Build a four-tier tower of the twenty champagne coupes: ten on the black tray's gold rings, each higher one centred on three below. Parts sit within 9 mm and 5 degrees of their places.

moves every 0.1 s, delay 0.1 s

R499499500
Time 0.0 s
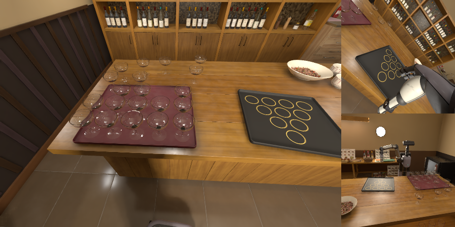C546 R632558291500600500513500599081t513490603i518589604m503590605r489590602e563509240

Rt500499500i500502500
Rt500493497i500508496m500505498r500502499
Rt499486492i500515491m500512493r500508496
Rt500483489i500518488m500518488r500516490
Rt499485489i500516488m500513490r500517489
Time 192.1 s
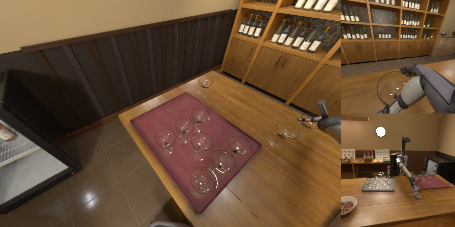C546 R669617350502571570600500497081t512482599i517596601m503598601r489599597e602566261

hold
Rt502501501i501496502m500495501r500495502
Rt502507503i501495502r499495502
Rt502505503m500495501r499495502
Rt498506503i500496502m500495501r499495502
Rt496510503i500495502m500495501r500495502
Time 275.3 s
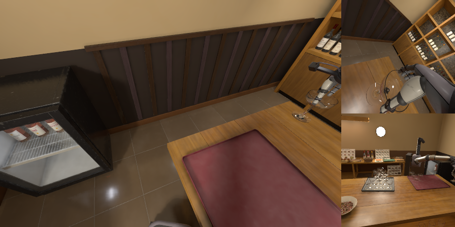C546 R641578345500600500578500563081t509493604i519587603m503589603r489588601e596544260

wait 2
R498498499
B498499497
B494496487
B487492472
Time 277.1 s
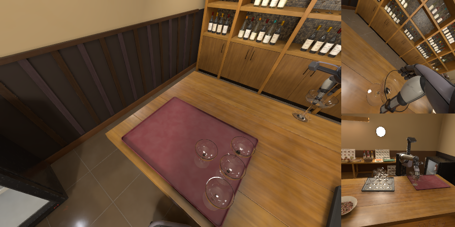C546 R641577345500600501578500563081t509493604i519587603m503589603r489588601e595544261

B496496490
B497493485
B493485471
B488477456
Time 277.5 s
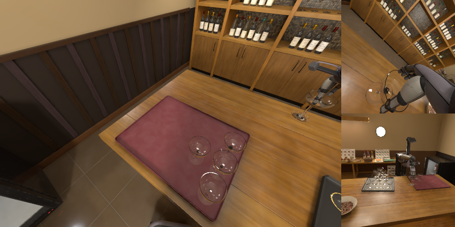C546 R641577345501600500578500563081t509493604i519588603m503589603r489587601e597544258

B484471443
B481466432
B480463426
B478462423
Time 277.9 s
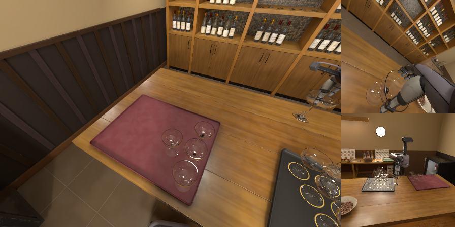C546 R641578345500600500578500563081t509493604i519587603m503589603r489587601e592544263

B478462423
B479464427
B482468434
B485473445
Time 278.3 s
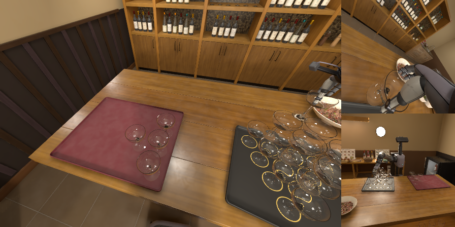C546 R641578345500600500578500563081t509493604i519587603m503589603r489588601e592544263

B489479458
B493486473
B497494487
hold
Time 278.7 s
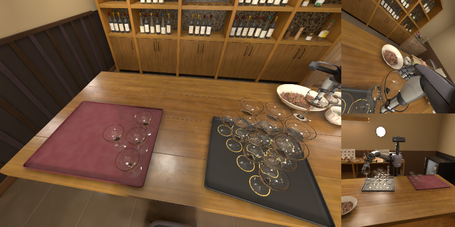C546 R640578345500600501577500563081t509493604i519587603m503589603r489588601e594544261

hold
hold
hold
hold
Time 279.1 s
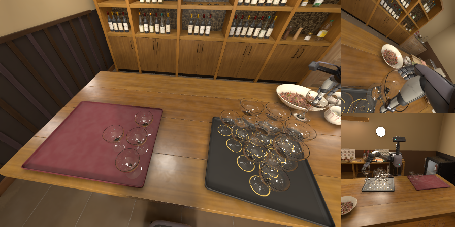C546 R641578345500600500578500563081t509493604i519587603m503589603r489587601e596544260

hold
hold
hold
hold
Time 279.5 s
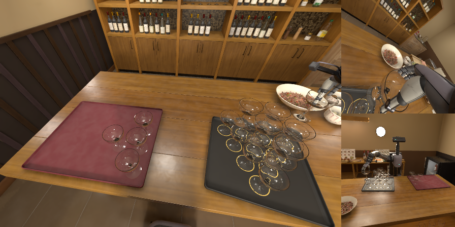C546 R641578345500600500578500563081t509493604i519587603m503589603r489587601e596544260

hold
R495496495500501500500
R490494492500504500500
R483491486500509500500
R479490482500515500500
R476491479500520500500
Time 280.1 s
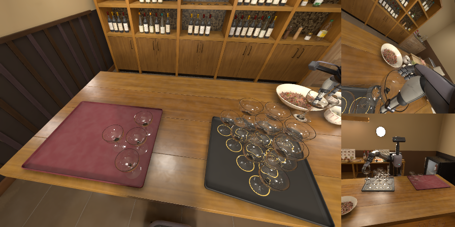C546 R638576343500600500581500559081t509493604i519587603m503589603r489587601e596542256

R475494479500522500500
R476496480500520500500
R479498482499518500500
R486499487
